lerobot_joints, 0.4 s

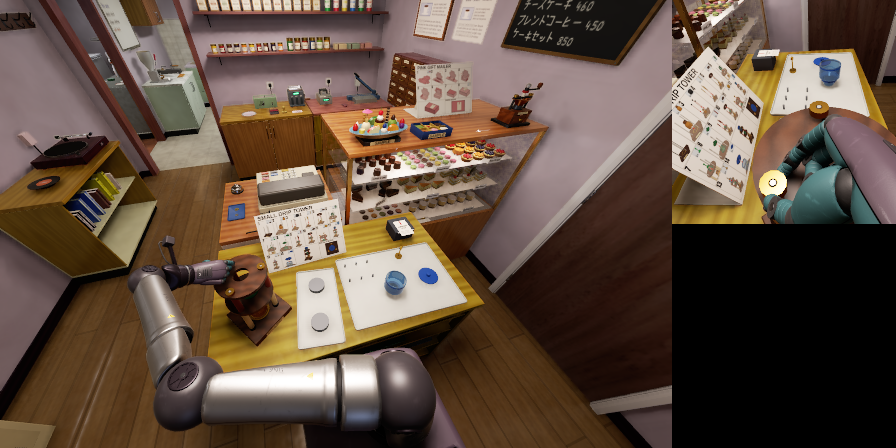R joints -73 87 -75 46 24 85 153, 586 361 320, 65 -14 -75, -22 -98 0, 9, tips 16 30 124, 15 64 125, 7 45 63, -10 43 56, -22 41 51. Torso joints 908. Base. Camera 19 133 977, 68 -22 -70, -30 -95 0
{"j1.pos": -73.1, "j2.pos": 87.4, "j3.pos": -75.4, "j4.pos": 45.9, "j5.pos": 24.5, "j6.pos": 84.6, "j7.pos": 152.8, "grip.pos": 9, "thumb_x.pos": 16.2, "thumb_y.pos": 30.2, "thumb_z.pos": 123.5, "index_x.pos": 15.1, "index_y.pos": 63.9, "index_z.pos": 124.8, "middle_x.pos": 6.7, "middle_y.pos": 44.6, "middle_z.pos": 62.7, "ring_x.pos": -10.2, "ring_y.pos": 42.8, "ring_z.pos": 56.3, "little_x.pos": -21.8, "little_y.pos": 41.5, "little_z.pos": 51.3, "t1.pos": 908.3, "forward.pos": 0.0, "left.pos": 0.0, "turn_left.pos": 0.0}

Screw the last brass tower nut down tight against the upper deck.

{"j1.pos": -67.3, "j2.pos": 88.7, "j3.pos": -75.1, "j4.pos": 35.1, "j5.pos": 24.8, "j6.pos": 94.4, "j7.pos": 158.4, "grip.pos": 0, "thumb_x.pos": 26.2, "thumb_y.pos": 69.5, "thumb_z.pos": 103.3, "index_x.pos": 23.9, "index_y.pos": 25.2, "index_z.pos": 103.3, "middle_x.pos": 6.7, "middle_y.pos": 44.7, "middle_z.pos": 62.7, "ring_x.pos": -10.4, "ring_y.pos": 43.1, "ring_z.pos": 56.1, "little_x.pos": -21.4, "little_y.pos": 41.5, "little_z.pos": 51.3, "t1.pos": 908.4, "forward.pos": 0.0, "left.pos": -0.2, "turn_left.pos": 0.0}
